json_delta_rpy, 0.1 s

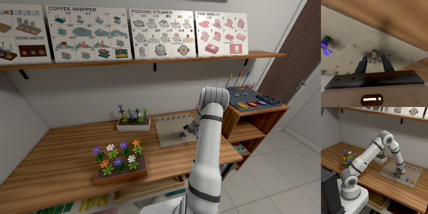R 596 -195 42, 43 24 -87, -49 87 -1, 43. Base. Camera 10 131 765, 81 -18 -56, -21 -98 0

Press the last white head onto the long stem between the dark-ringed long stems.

{"arm": {"position": {"x": -0.3, "y": 0.0, "z": -0.3}, "grip": 0.07}}
